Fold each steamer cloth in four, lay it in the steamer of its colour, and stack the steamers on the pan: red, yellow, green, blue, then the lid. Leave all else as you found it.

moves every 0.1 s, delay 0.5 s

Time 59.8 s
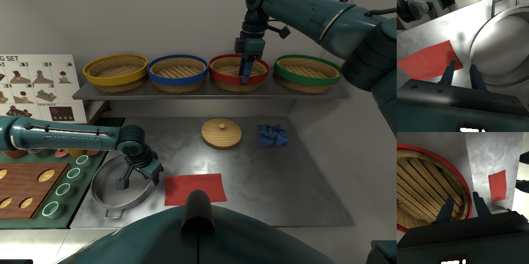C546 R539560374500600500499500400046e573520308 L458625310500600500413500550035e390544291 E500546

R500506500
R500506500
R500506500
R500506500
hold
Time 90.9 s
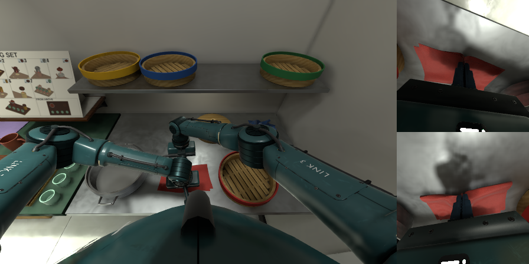C546 R483648336502598478600500508002e535567303 L486648314498598522400500492002e417566302 E500546

L500500500499500500535
L499499499497500500500
L499498498495500500540
L499498497495500500540
L500499497496500501535
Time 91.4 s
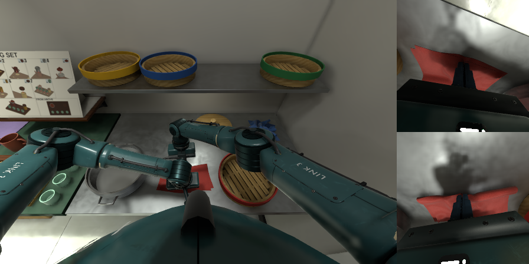C546 R483650336502597477600500509002e533568302 L486650314499597523400501492002e417567301 E500546

L500501497
hold
L500502498
L500503498
L500505498
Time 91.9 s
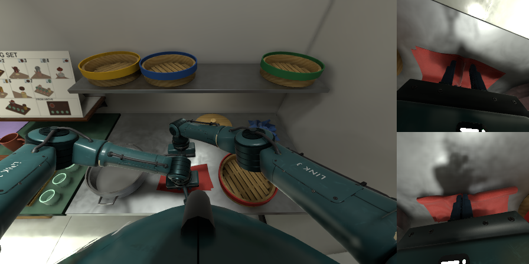C546 R483650336502597477600500509002e533568302 L486649313499599516400500492037e417567302 E500546

L500505499
hold
hold
hold
L499501498
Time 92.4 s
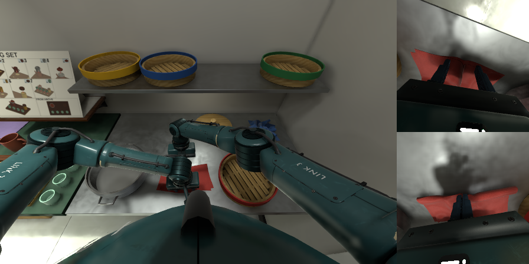C546 R483650336502597477600500509002e533568302 L486650312498599515400499492059e417567302 E500546

L499501497500500499500
L499501497
L500501498
hold
hold
L500500500
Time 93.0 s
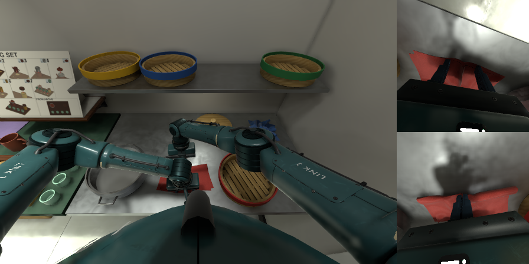C546 R483650336502597477600500509002e533568302 L486651312498599515400499492059e417568301 E500546

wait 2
L500501500
L500502500
L500503500
L500503501500499500491
hold
L500502501500500500500
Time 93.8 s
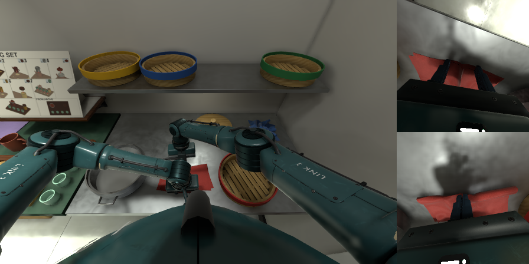C546 R483650336502597477600500509002e533568302 L486651310499599515400500492059e417569301 E500546

hold
L499502500500500500490
L499503500500500500490
hold
hold
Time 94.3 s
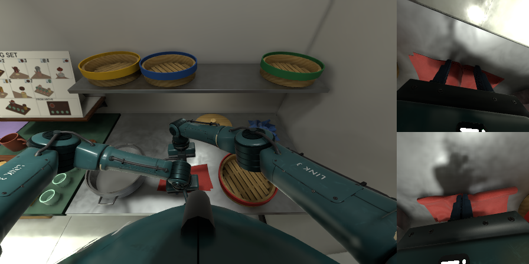C546 R483650336502597478600500509002e533568302 L486652311499599516400500491050e417569301 E500546

L499503500499500501490
L499503500499500501490
hold
L499502500500500500503
L499503500500500500493
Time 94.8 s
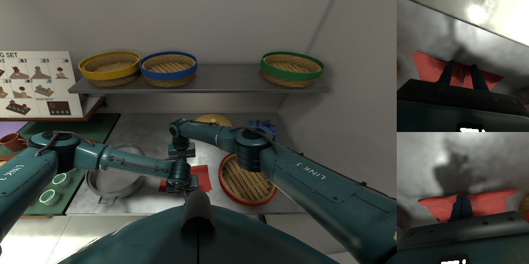C546 R483650336502597478600500509002e533568302 L486652311499599516400501491040e417569301 E500546

L499503500500500500490
L499503500500500501490
L499503500500500501490
hold
hold
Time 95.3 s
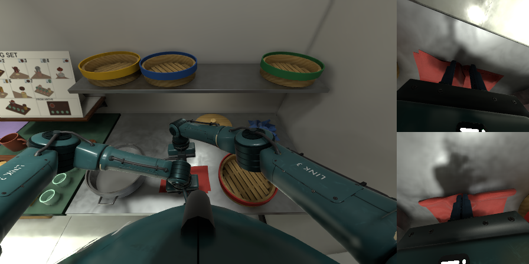C546 R483650336502597478600500509002e533568302 L486652311499599516400501492033e417569301 E500546

hold
hold
L499503499499500500490
L499503499499500500490
hold
L499503500500500501504
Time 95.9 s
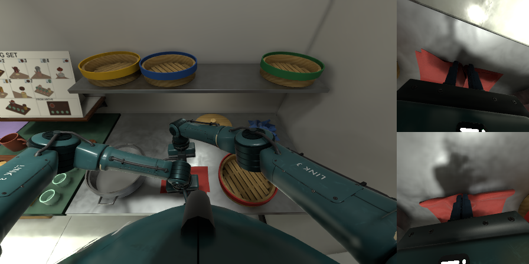C546 R483650336502597478600500509002e533568302 L486652311499599516400501492023e417569301 E500546

L499503500500500501495
hold
hold
hold
L498503500499499501495
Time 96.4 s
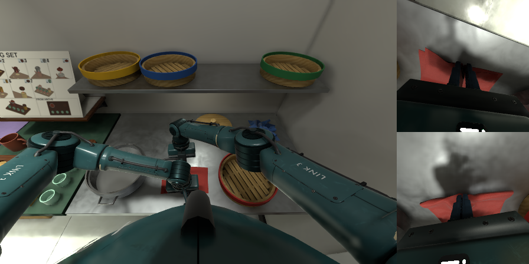C546 R483650336502597478600500509002e533568302 L486652311500599516400501492017e417569301 E500546

hold
L499503500500500500500
hold
hold
hold
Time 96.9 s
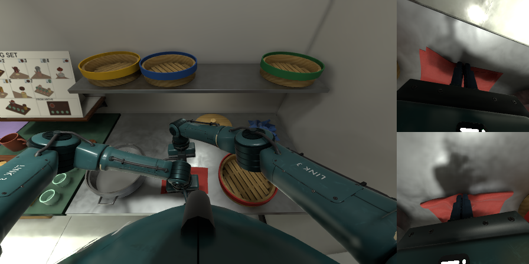C546 R483650336502597478600500509002e533568302 L486652311499599516400501492005e417569301 E500546

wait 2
R500498501 L499500500
R500496501 L499497500
R500493500 L500492500
R500491500 L501488500500500501500
R500489501 L501487501
R500489501 L501487501
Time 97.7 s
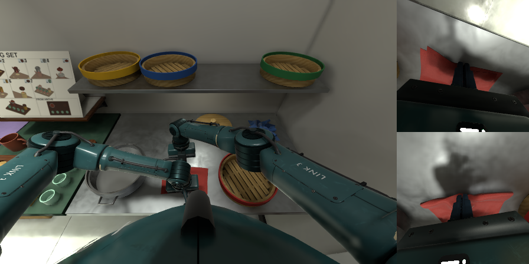C546 R483650336502597478600500509002e533568302 L486652311499599516400501491004e417569301 E500546

R500490500 L500487501
R500490500 L500487500
R500491500e505492504 L500489500
R501494500 L500492500
hold
